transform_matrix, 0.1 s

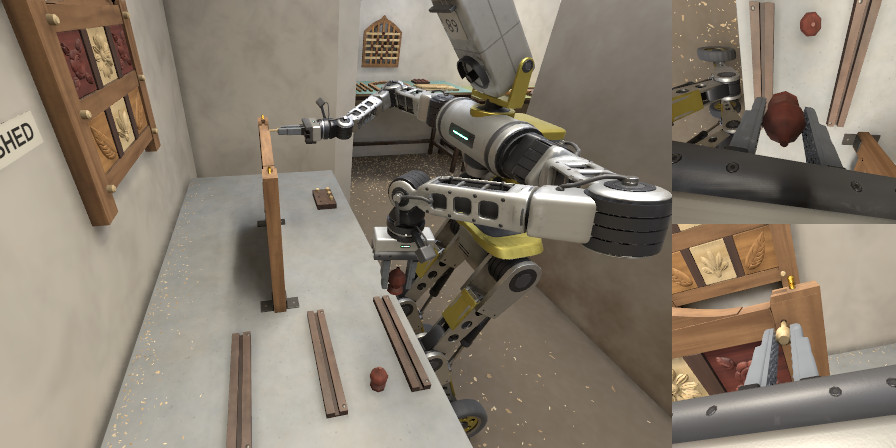R 539 -350 359, 100 1 0, 1 -100 0, 14. L 356 270 222, 0 0 -100, 99 -17 0, 37. Base. Camera 602 776 695, -19 -83 -53, -98 20 3
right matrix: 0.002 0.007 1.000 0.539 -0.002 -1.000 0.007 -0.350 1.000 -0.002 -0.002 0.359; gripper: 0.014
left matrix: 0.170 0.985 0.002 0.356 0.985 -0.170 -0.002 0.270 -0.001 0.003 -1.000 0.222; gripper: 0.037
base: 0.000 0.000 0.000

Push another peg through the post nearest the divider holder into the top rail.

right matrix: 0.002 0.007 1.000 0.546 -0.004 -1.000 0.007 -0.350 1.000 -0.004 -0.002 0.359; gripper: 0.000
left matrix: 0.170 0.985 0.002 0.356 0.985 -0.170 -0.002 0.270 -0.002 0.003 -1.000 0.222; gripper: 0.027
